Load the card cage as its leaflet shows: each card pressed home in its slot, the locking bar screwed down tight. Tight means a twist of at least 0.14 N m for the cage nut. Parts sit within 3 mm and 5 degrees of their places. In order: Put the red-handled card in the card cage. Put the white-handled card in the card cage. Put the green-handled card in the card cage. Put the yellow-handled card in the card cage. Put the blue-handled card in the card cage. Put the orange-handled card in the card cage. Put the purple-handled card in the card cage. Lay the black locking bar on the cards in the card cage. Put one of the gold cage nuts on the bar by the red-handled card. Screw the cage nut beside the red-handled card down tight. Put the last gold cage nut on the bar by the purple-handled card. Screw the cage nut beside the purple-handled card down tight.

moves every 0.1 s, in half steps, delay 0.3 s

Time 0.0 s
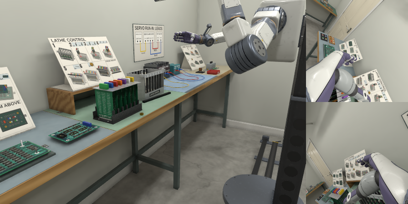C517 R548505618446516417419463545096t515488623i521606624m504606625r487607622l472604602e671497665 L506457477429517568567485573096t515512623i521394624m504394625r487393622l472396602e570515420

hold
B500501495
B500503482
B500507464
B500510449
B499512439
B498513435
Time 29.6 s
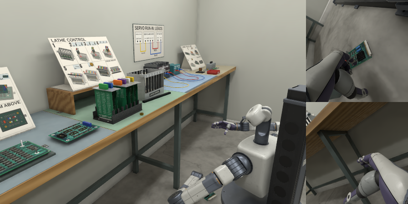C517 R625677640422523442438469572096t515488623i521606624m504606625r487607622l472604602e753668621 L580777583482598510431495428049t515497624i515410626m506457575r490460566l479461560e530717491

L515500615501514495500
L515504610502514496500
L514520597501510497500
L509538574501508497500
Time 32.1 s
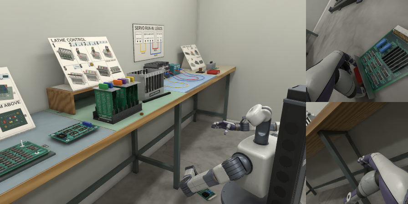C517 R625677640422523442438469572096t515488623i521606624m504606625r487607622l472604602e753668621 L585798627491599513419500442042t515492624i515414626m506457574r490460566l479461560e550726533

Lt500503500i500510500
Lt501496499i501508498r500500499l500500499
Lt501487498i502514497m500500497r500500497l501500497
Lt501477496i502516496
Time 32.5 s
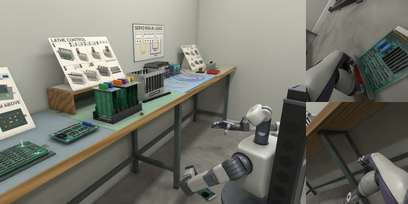C517 R625677640422523442438469572096t515488623i521606624m504606625r487607622l472604602e753668621 L586798627491599512419500442029t515484625i515424626m506457574r490460566l479461560e551725534

Lm500500497r500500497
Lt501477495i502520495m500500497r500500497l501500497
Lm500500497r500500497
L500496500m500500497r500500497
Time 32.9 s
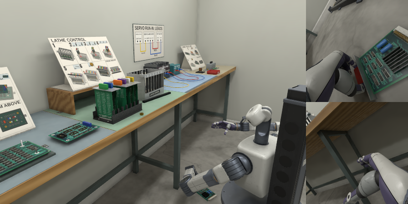C517 R625677640422523442438469572096t515488623i521606624m504606625r487607622l472604602e753668621 L586798627491599512419500442027t515483624i515426625m506457571r490460563l479461557e551725534

L502482496t501479496m500500497r500500497l500500498e486490497
L507464491e476484491
L509450488m500500497r500499497l500500498
L510446485500500500500
L511444484
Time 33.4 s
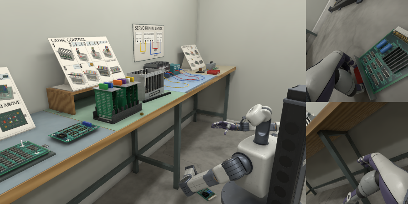C517 R625677640422523442438469572096t515488623i521606624m504606625r487607622l472604602e753668621 L586797627491599512419500442027t515483624i514426625m506457567r490460560l479461554e550725534

L514446480m500499498r499499499l500499499
L517446478
L518448475
L520452472m500499500r500499499l500499499
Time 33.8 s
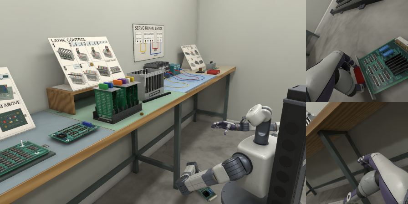C517 R625677640422523442438469572096t515488623i521606624m504606625r487607622l472604602e753668621 L588785623490599513419500442027t515483624i514426625m507456564r491459557l479461552e543721530

L523456468
L526460466
L527462463
L529464462
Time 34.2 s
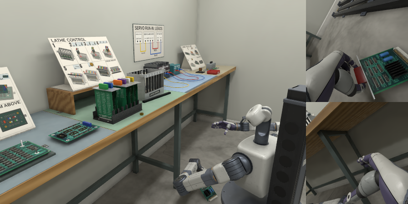C517 R625677640422523442438469572096t515488623i521606624m504606625r487607622l472604602e753668621 L592775618490599513419500442028t515483624i514426625m506455563r490458556l478459551e539719527

L527466460
L529466459
L529462459
L530456461e489488493
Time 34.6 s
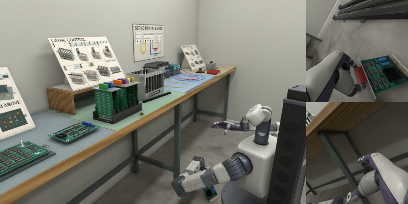C517 R625677640422523442438469572096t515488623i521606624m504606625r487607622l472604602e753668621 L596768612490599513419500441028t515483624i514426625m506455563r490458556l478459551e537718524

L526450461
L515448459499494498500
L496450458499488498500
L466464462499478498500
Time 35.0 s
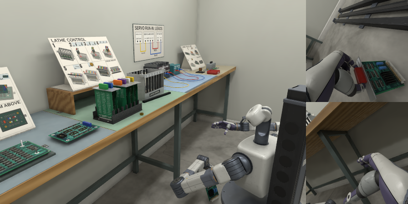C517 R625677640422523442438469572096t515488623i521606624m504606625r487607622l472604602e753668621 L602761604490599513419500442028t515483624i514426625m506455563r490458556l478459551e536717521

L437480465497468499500
L422490467497462499500
L423492469497464499500
L435492476499470498500
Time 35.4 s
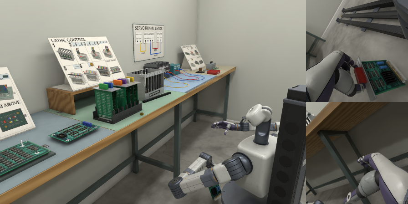C517 R625677640422523442438469572096t515488623i521606624m504606625r487607622l472604602e753668621 L600751595490599512426500433028t515483624i514426625m506455563r490458556l478459551e531714512

L454494481499478498500
L475496489
L491498496498496501500
hold
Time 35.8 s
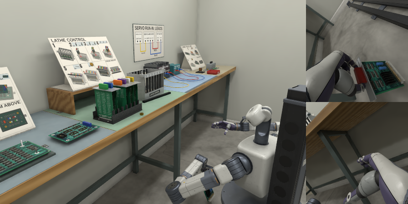C517 R625677640422523442438469572096t515488623i521606624m504606625r487607622l472604602e753668621 L587750589488599508442500419028t515483624i514426625m506455563r490458556l478459551e527711502

hold
hold
L497490502502498503500t502469492i505529492r500499500l500499500
L493478504505498509500t502466490i505531490
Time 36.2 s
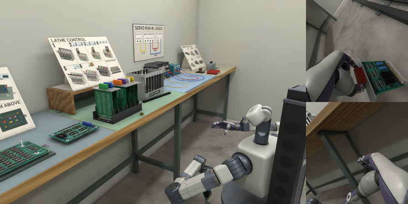C517 R625677640422523442438469572096t515488623i521606624m504606625r487607622l472604602e753668621 L584750588488599507446500416028t515483624i514426625m506455563r490458556l478459551e527711499

L492468507510496513500t502465489i504533489
L491464508510496517500t504465490
L491468505509496515500
L493474504507498512500i506533489
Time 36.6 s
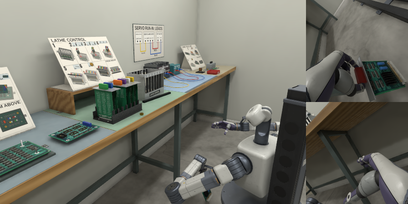C517 R625677640422523442438469572096t515488623i521606624m504606625r487607622l472604602e753668621 L583748588485599509447500415027t514482624i517426626m506455563r490457556l478458551e527710499

L497484502504498507500
hold
hold
hold
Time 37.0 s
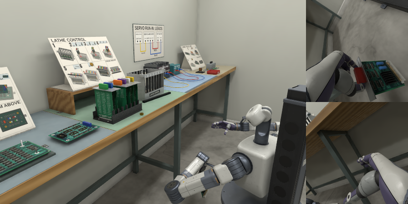C517 R625677640422523442438469572096t515488623i521606624m504606625r487607622l472604602e753668621 L581741590474595515449500414027t514482625i515426625m506455563r490457556l478458551e526709502

R500498500
R500494500e500494500 L500494500e497490499
R500488500e500486500 L500486500t505465489e497482499
R500480500e500478500 L500478500e499476498
